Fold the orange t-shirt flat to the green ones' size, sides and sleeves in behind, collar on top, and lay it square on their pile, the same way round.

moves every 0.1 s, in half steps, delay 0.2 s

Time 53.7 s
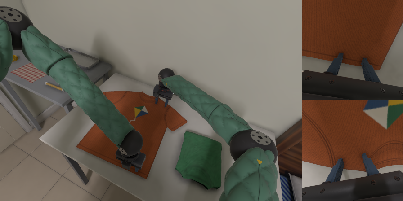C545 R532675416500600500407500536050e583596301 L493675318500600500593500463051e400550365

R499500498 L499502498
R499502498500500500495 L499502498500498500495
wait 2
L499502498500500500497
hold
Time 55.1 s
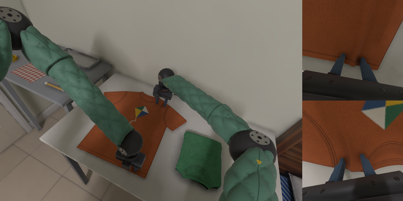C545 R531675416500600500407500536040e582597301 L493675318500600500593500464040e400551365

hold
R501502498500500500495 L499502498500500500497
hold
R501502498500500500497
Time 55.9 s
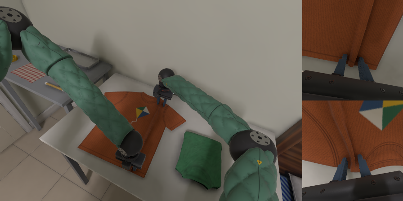C545 R532675416500600500407500536028e583597301 L493675318500600500593500464030e400551365

hold
R501502498500500500495 L499502498500500500495
hold
L499502498500500500497
hold
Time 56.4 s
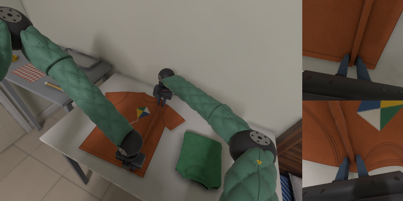C545 R532675416500600500407500536020e583597301 L493675318500600500593500464021e400551365

R499502498500500500495 L499502498501500502497
hold
R501502498500500500497 L501502498500500500500
R501502496500500500492
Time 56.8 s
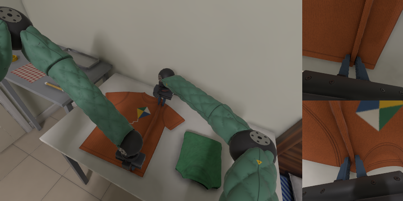C545 R532675416500600500407500536016e583597301 L493675318500600500593500464016e400551365

R501502496500500500496 L499502498500500500493
R499502498
hold
hold
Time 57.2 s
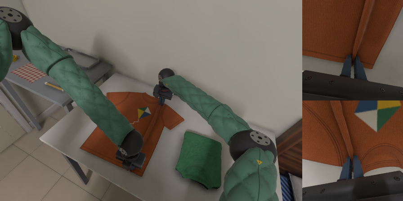C545 R532675416500600500407500536006e583597301 L494675318500600500593500464009e400551365

R499502498500500500495
hold
hold
hold
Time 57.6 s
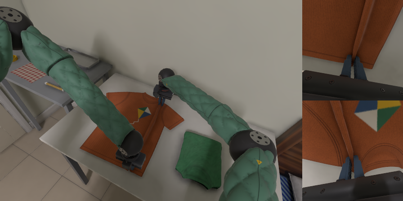C545 R532675416500600500407500536006e582597301 L494675318500600500593500464009e400551365

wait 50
R501496498 L499498498
R501488498 L499492498
R499482498 L499486498500500500495
R498476499 L497478497
R498468499 L495470497
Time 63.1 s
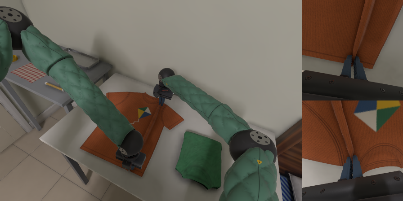C545 R532674416500600500407500536004e583596301 L493675318500600500593500464008e400550365

R496462499 L495464497
R494456500 L494458500e484478494
R490452501 L492452500
R488446503 L490448501
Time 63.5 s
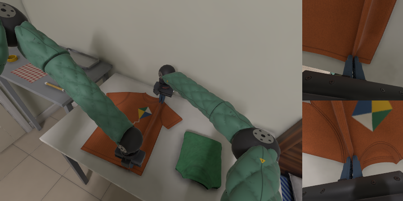C545 R531669416500600500407500536004e583593301 L493669318500600500593500464004e397547364

R486442504 L488444501
R483440505 L482442503
R480440503e474476518 L478440504e459470488
R476438504 L474440505
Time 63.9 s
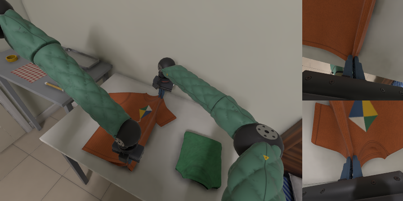C545 R529658417500600500407500536004e583588302 L491659318500600500593500464004e392540362

R471434506 L471436506
R467434507 L466436505
R465434508 L467436507
R467436507 L467436507e443476482
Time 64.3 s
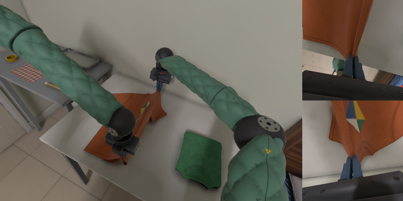C545 R524646418500600500407500536004e580582304 L485647320500600500593500464004e381533359

R467432509 L467434507e443478480
R469434508 L469434507e445480480
R471434508 L471434508e447486479
R473428507500502500500 L470430510e444488478
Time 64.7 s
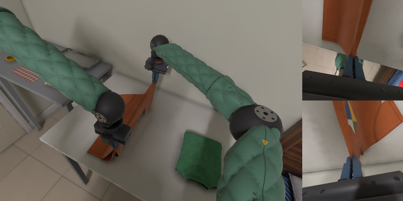C545 R516633421500600500407500536004e575575307 L478633322500600500593500464004e368526354

R473430507 L468430511500502500500e442490477
R477424506502504499500 L464426512500504500500e437490474
R476424504502506499500 L459426511501506502500e434492472
R483422505500508500500 L458422514501508502500e436498470
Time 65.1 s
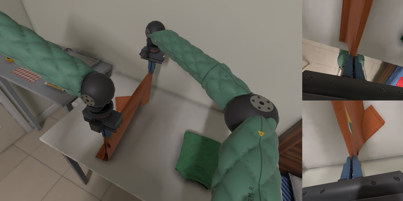C545 R510619423500600500407500537004e569568310 L471619324500600500593500463004e355521348

R484422502500508500500 L459422515501508502500e436502472
R490426501500508500500 L459428515500508500500e439506473
R493428498500510500500 L459432515500510500500e446508475
R499438496500512500500 L462436514501512502500e453510480
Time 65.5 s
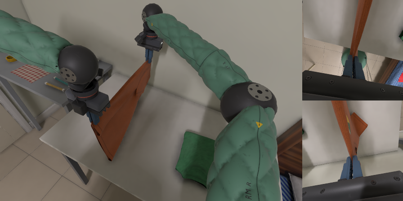C545 R506604424500600500409500542004e564560311 L462604328500600500591500459004e341519341

R505442495500512500500 L467442515501512502500e460512482
R514450492500514500500 L468448519501514502500e462514483
R520452490500518500500 L467452524500516500500e463518485
R528454488500520500500 L465456530500520500500e464522489
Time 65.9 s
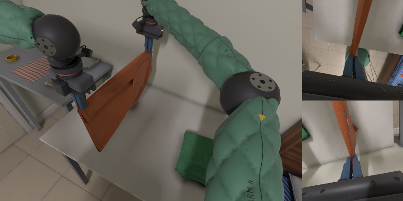C545 R505591424500600500413500548004e561553311 L454591332500600500587500451004e330520335

R532460487500522500500 L464462537501522502500
R534468487500522500500 L468470536501522502500
R532474487500522500500 L474474534501522502500
R528478488500518500500 L479478531500518500500
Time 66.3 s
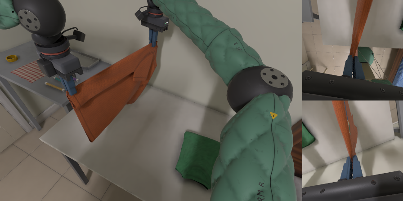C545 R510582423500600500420500560004e563549309 L446582338500600500580500440004e321523331

R523482487500514500500 L484482525500514500500
R518488489500510500500 L490488515500510500500
R510492491500506500500 L494492510501506502500
R505494495500504500500 L497496505501504502500
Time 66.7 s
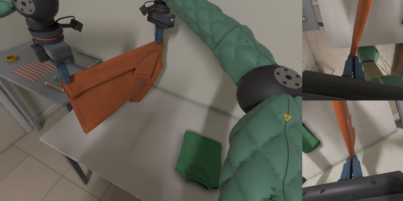C545 R516578421500600500429500570004e567546306 L441578345500600500571500430004e317527329

hold
hold
R501498496 L501496496
hold
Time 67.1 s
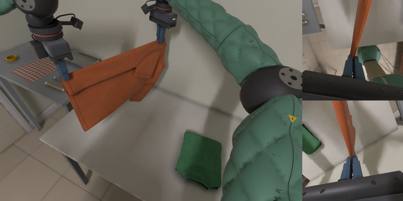C545 R517577420500600500431500572004e568546306 L440578347500600500569500428004e316527329

hold
R503496495 L503496495
R505498495 L503496495
L503496495
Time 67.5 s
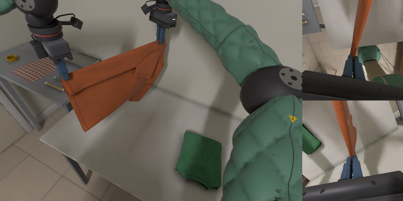C545 R517577420500600500431500572004e568546306 L440578347499600500569500428004e316527329

hold
hold
hold
hold
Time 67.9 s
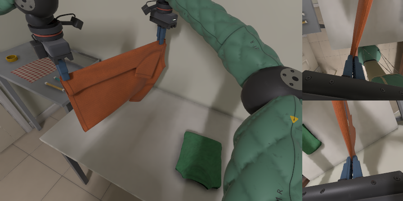C545 R518578420500600500431500572004e568546305 L441578347499600500569500428004e317527329

hold
R501496496
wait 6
R505496496502502499500 L499496502502502499500
R509496494502506499500 L496496507502506499500
